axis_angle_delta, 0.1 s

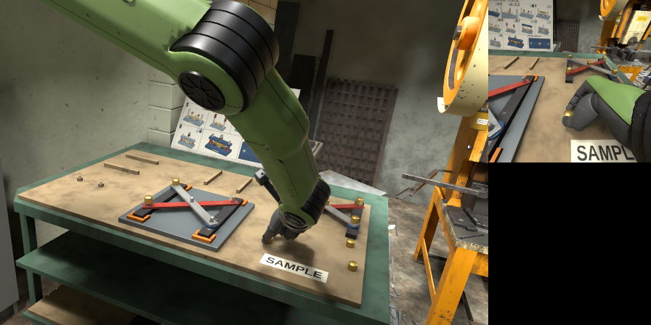R 285 -590 28, 29 40 -87, 81 -59 0, 4, tips 15 33 124, 16 61 125, 6 43 70, -10 40 62. Base. Camera -385 -508 427, 94 -1 -34, 2 -99 10

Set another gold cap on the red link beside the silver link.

position: 0.0 0.0 0.2; gripper: 0.0; thumb: 0.1 1.1 -0.3; index: 0.1 -1.0 -0.3; middle: 0.0 0.0 -0.2; ring: 0.0 0.0 -0.3
base: 0.0 0.0 0.0
